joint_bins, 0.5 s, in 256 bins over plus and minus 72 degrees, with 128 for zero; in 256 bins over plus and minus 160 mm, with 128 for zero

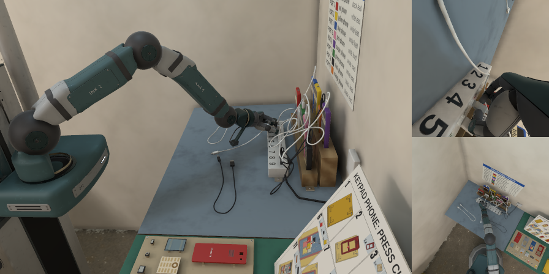R joints -38 60 85 -33 -77, 678 440 50, 91 -4 -42, 2 100 -5, 7, tips 17 32 105, 18 63 108, 6 45 63. Torso joints 623. Base. Camera 611 -655 606, -17 87 -46, 99 13 -11

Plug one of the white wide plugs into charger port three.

128 124 129 131 128 27 128 127 128 128 128 128 128 128 130 128 128 128 128
